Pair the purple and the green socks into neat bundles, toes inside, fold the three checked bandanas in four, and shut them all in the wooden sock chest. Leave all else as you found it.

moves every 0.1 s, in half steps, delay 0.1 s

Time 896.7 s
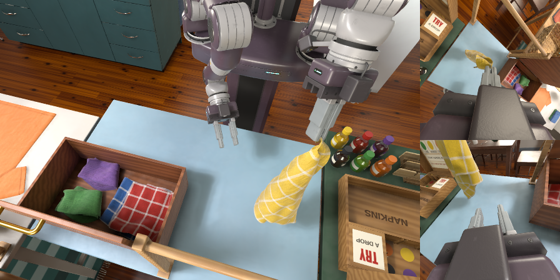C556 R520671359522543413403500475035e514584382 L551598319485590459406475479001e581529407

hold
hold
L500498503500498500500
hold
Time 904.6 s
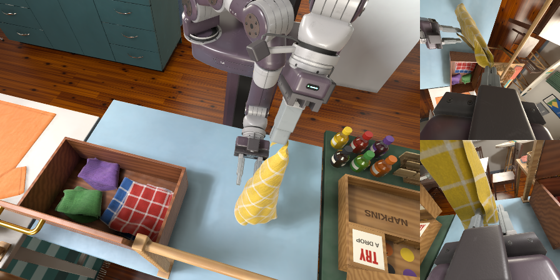C556 R530666323484527405401500516035e534582387 L534598317479588458493456410001e576531402

hold
hold
hold
hold
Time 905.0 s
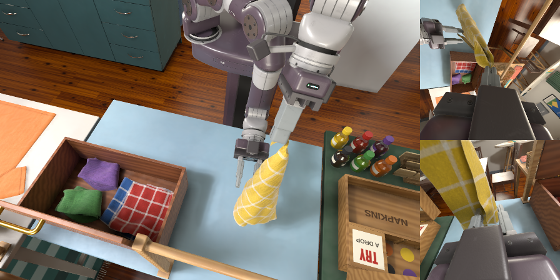C556 R530667323484527405401500517035e534583386 L534598317479588458493456410001e576531402

hold
hold
hold
hold
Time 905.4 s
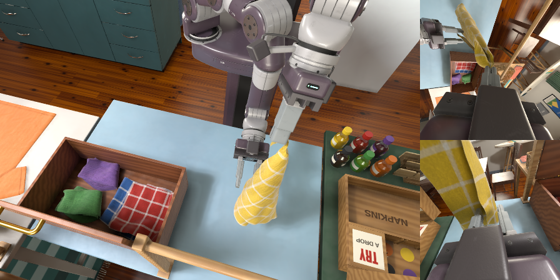C556 R530667323484527405401500517035e534583386 L534598317479588458493456410001e576531402

R498498501
R498498501500500500465
hold
hold
hold
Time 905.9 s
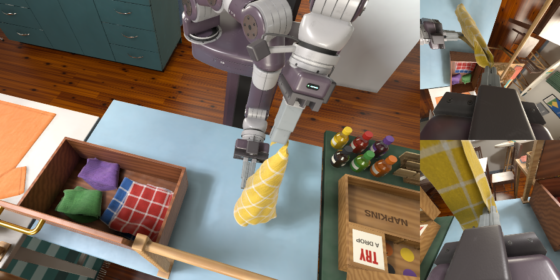C556 R530667322484527405401500517002e534582386 L534598317479588458493456410001e576531402

hold
hold
hold
hold
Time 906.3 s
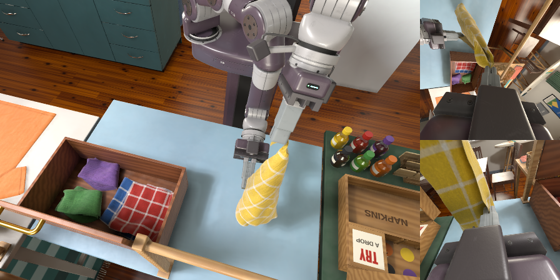C556 R530667322484527405401500517002e534582386 L534598317479588458493456410001e576531402

hold
hold
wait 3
R498498504502498499500 L501500504499502498500
R494500505503494500500 L504502502497506497500
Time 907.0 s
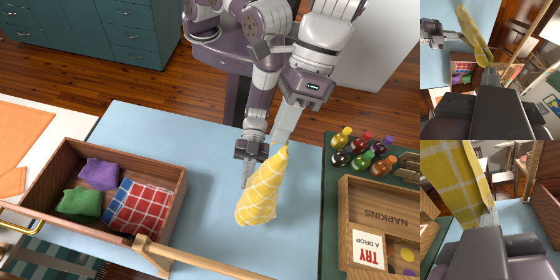C556 R530667322484528405401500516002e534582386 L534598317479588458492456411001e576531402

R492500507506490500500 L508506503495514491500
R489498509508486501500 L513508502492522488500
R489496512508484501500 L515510502491526487500
R488496513508482501500 L517512504493526485500
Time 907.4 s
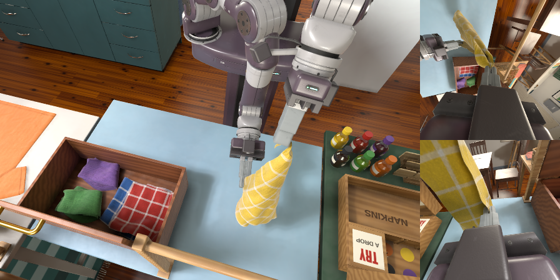C556 R528667324493533406400499507002e529579385 L537600317479588457476453415001e577530403

R489492512507482502500 L517512504493526485500
R488490513507482502500 L517512504491526484500
R488490513505482503500 L517512504491528484500
R489488515504484505500 L517510504491528484500
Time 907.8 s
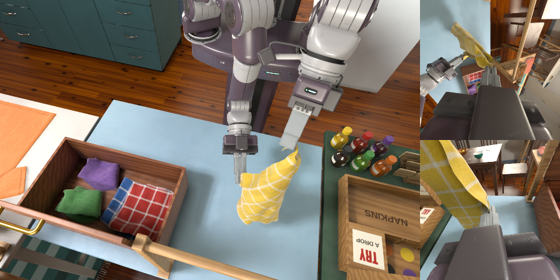C556 R526665326505538407400497494002e521574384 L541603317480588456455452425001e578530404

R491488514502484506500 L518510506493526485500
R491486514502484506500 L518510506493526485500
R491484514501484507500 L521510506493526482500
R489484515499486508500 L521508506493526482500
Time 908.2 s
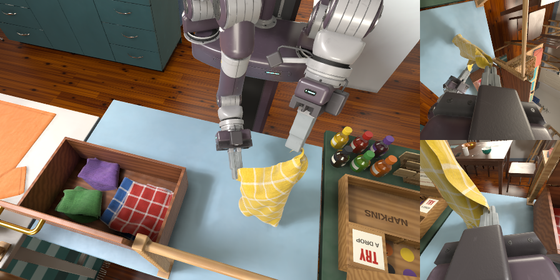C556 R524662329513540409402493482002e515571384 L545606318482587455436455438001e579530404

R489484515499486511500 L518508506491526484500
R490482516499488514500 L519508507491526484500
R492482515498488515500 L519508507493526482500
R492482515498490515500 L519508507493526482500
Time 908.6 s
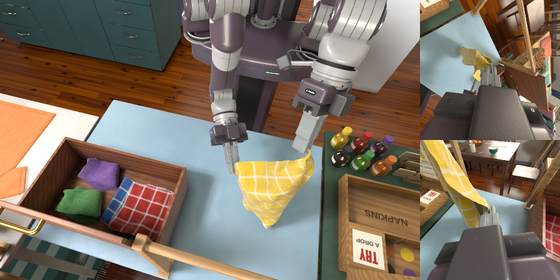C556 R522659331518540410404485475002e511568385 L548607318483587453422459453001e580530406

R491482514499492517500 L521508506493528482500
R491482514499492517500 L521508506494526484500
R492482512499492517500 L521506509494526484500
R492482512500494516500 L521506509493526482500
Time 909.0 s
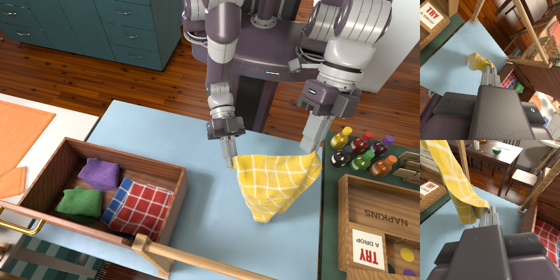C556 R520656334519542411410472468002e508563388 L553610319484587452409469474001e582529407

R492480512502494517500 L521506509493526482500
R492478515503494516500 L522506507493526482500
R492476515504494517500 L523506509493526482500
R492474515504494517500 L523504512493524482500
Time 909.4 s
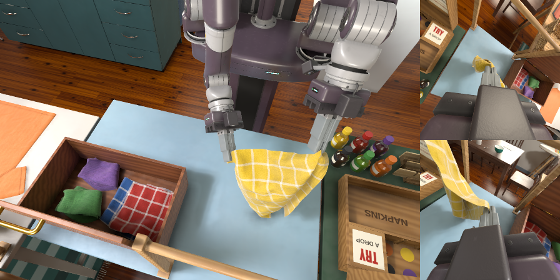C556 R518651337517546413415462463002e507556392 L558612321485586451402480494001e583529409

R493474517507494518500 L523504512493524482500
R493474517509492516500 L523506512494526481500
R493472517509492516500 L523504512493526480500
R493472517509492516500 L523504512493526480500
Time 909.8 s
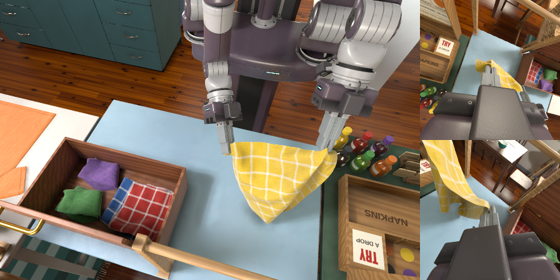C556 R517646340516552416423454457002e505548400 L563613323487585449401493514001e584529411

R495472515509492516500 L523504512494524481500
R496474517509492516500 L522504513496524483500
R498474515509490516500 L522504513496524480500
R499474517510490515500 L523504514496526480500
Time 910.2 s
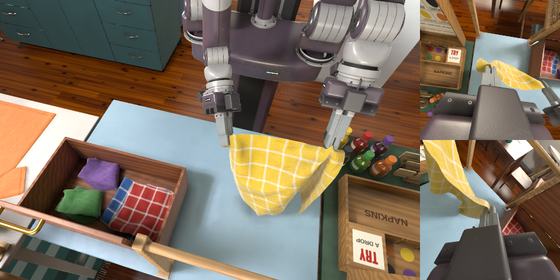C556 R516641342514558420430448450002e504542406 L567614324489585448405506530001e585529413

R500474516509490513500 L523504514496526480500
R502476514509490513500 L522504513496524480500
R502478514509490513500e494482545 L522506516497524481500
R502476514509488513500 L522504516497526481500e505498509
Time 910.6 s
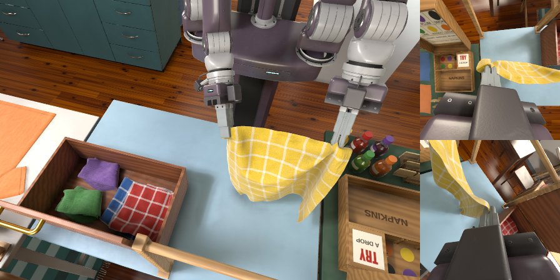C556 R516636346514566426441445440002e502535417 L572616327492585448415521548001e586529416

R503476516509488513500e494484539 L522504516496526480500e502490506
R503476516508488512500 L520504514496526480500
R502480517510488512500 L519506515499524480500
R502478517510488512500 L520504517499524480500
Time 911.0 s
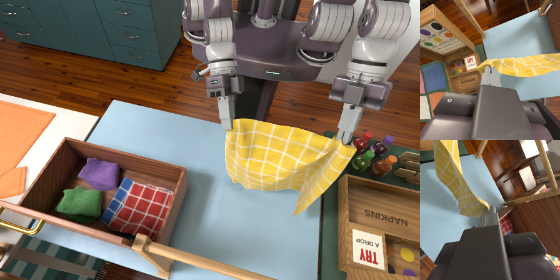C556 R516631349514572432453444432002e501531425 L577617330494585447430534563001e587527417

R503478516510488512500 L521504519499524480500
R503480516510488512500 L521502519497526481500
R503480516509488511500 L520504517499526480500
R503480516509486511500 L520504517499524480500
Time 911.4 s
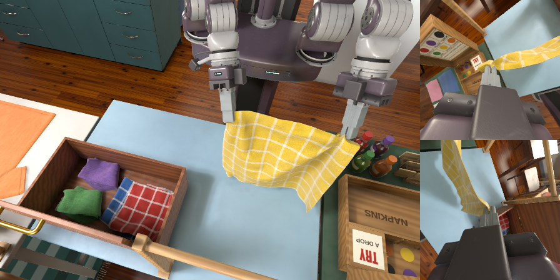C556 R517627352513577438464446424002e500529431 L581618334496585447449543574001e587527420

R503480516511486509500 L519504518499524480500
R502482514511488509500 L517502517498522483500
R502486511507492508500 L513502512499516487500
R501492507504494505500 L508500509501510492500
